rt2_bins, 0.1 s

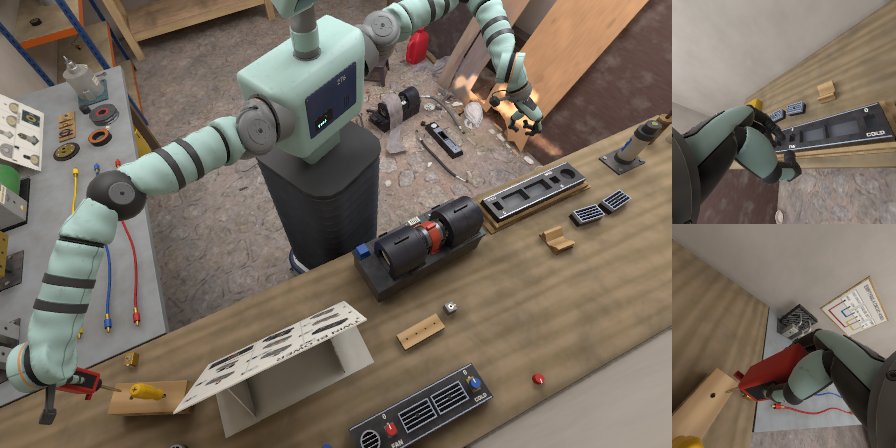R 100 -854 281, -4 2 -100, -77 -63 1, 36, tips 12 13 104, 17 62 105, 3 63 105. L 470 377 241, -1 0 -100, -99 -17 1, 9, tips 14 -24 91, 15 -55 91, 5 -37 62. Base. Camera 624 -528 992, -41 36 -84, 74 67 -8

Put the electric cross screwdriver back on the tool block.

0 128 128 128 128 128 128 189 128 128 128 128 128 128 128 128 128 128 128 128 128 128 128 226 128 128 128 128 128 128 128 128 128 129 125 130
